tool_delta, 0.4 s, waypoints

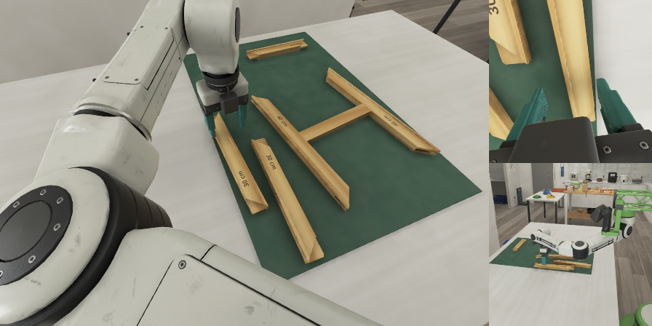R -44 374 357, 1 100 0, -91 0 -41, 66. Base. Camera 427, 0 83 55, 100 0 0

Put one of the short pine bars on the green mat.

R496514506499500500500 B500500500
